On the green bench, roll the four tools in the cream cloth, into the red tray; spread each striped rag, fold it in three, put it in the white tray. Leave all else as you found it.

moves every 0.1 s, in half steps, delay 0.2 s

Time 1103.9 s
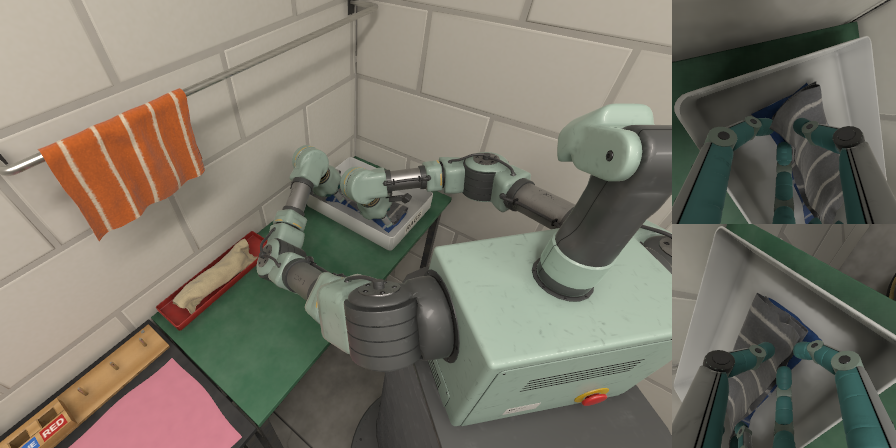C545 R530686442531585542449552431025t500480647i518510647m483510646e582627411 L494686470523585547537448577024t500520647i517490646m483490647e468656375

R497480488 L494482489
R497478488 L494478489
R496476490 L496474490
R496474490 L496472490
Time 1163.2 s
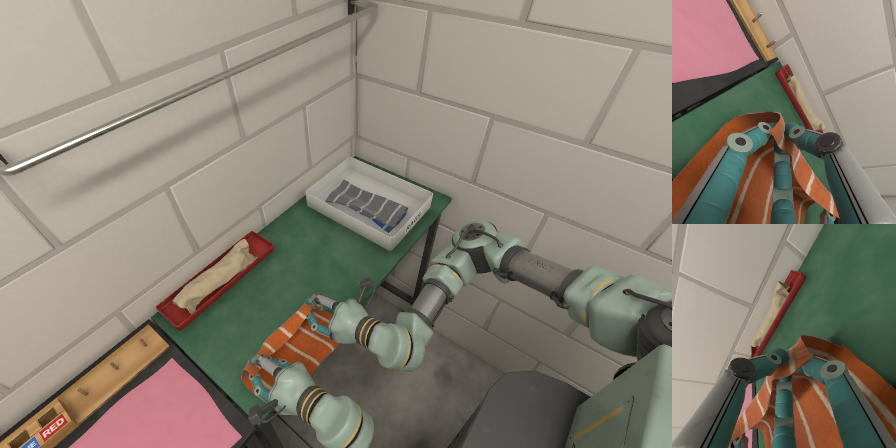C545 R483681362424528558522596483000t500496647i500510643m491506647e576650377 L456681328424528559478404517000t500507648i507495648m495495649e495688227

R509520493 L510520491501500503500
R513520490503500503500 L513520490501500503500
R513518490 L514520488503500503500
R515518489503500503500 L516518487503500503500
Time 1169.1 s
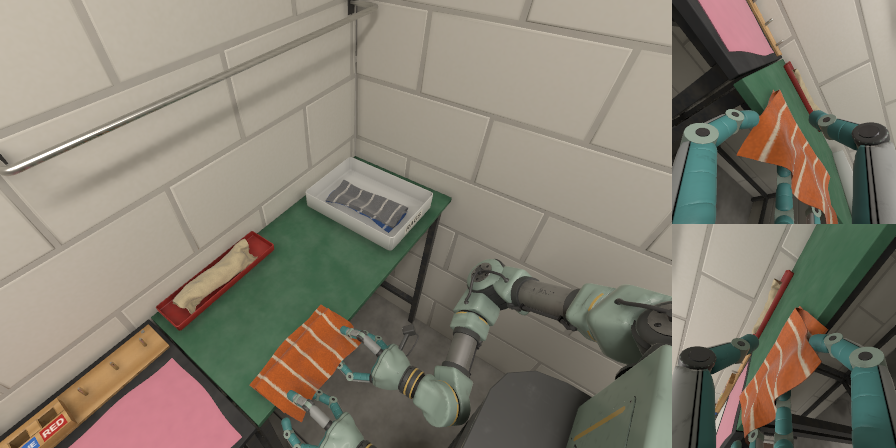C545 R503695347422511561509599493063t500461647i534520647m466519646e586670368 L477695313421511560491401507062t500539647i534480646m466480646e500691211

R500522496505500509500 L504522502505500509500
R500526496505500509500 L504526502505500509500
R499528497506500507500 L504526502506500507500
R499530497506500507500 L504530502506500507500
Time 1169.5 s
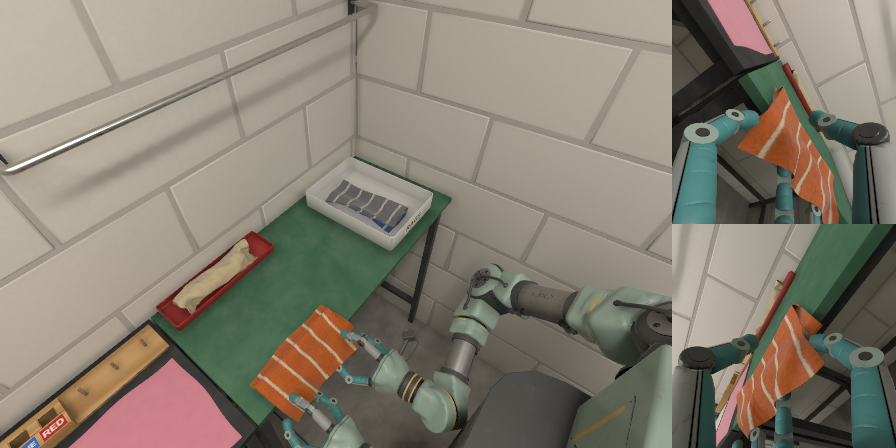C545 R503698346421506561504600496063t500461647i534520647m466519646e586673366 L477698313421506561496400504062t500539647i534480646m466480646e501691211

R500530496506500507500 L504530502506500507500
R500524496504500506500 L502524501504500506500
L502512501
hold
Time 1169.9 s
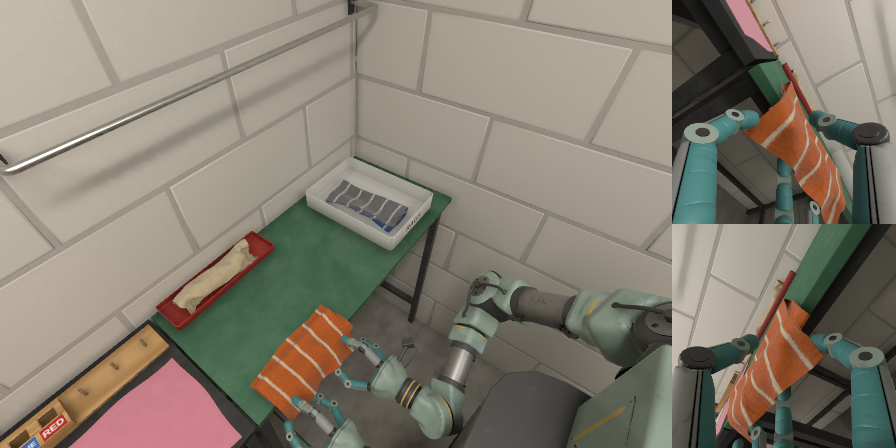C545 R503704346421501561501600500063t500461647i534520647m466519646e586676363 L477704314420501561500400500062t500539647i534480646m466480646e503693212

hold
R503498499
hold
hold
hold
R501498503
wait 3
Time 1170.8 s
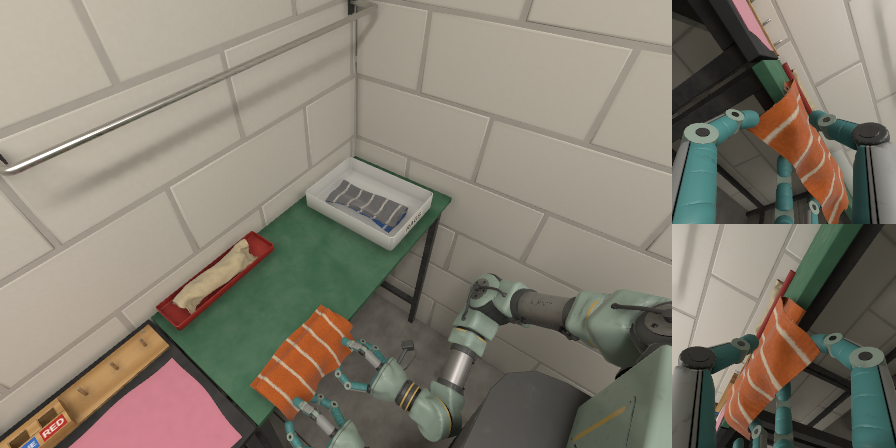C545 R503704346421500561500600500063t500461647i534520647m466519646e586676362 L477704314420500561500400500062t500539647i534480646m466480646e503693212

R501510498504498506500 L503510499504502506500
R501522498509498510500 L502522501509502510500
R499532497512496514500 L504532502512504514500
R499530497511496515500 L505530504513504514500
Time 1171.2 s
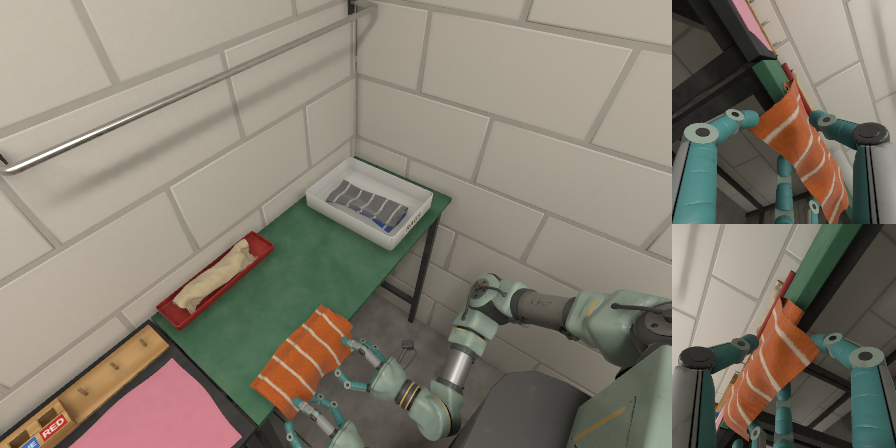C545 R503706346421497561498600502063t500461647i534520647m466519646e586677362 L477706314421497561503400498062t500539647i534480646m466480646e504693212

R499526497511496515500 L505526504511504515500
R501522498511498515500 L505522504511504515500
R501516498511498515500 L505518504511504515500
R499510497511496515500 L505512504512504514500
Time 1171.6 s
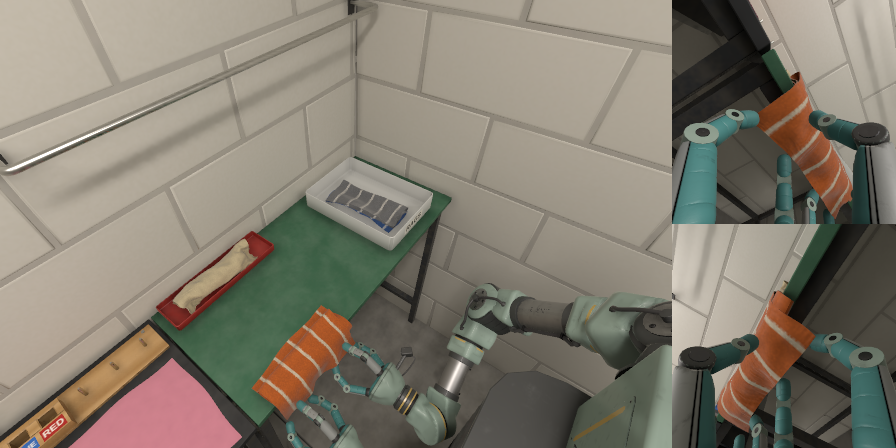C545 R502711346420486559489599508063t500461647i534520647m466519646e585680357 L478711315423485562511401491062t500539647i534480646m466480646e506694215

R498508499510496513500 L502506505510502513500
R496504500509498510500 L501502507509502510500
R492500503507498509500 L498502510508502508500
R490498504505498509500 L495500511508502508500
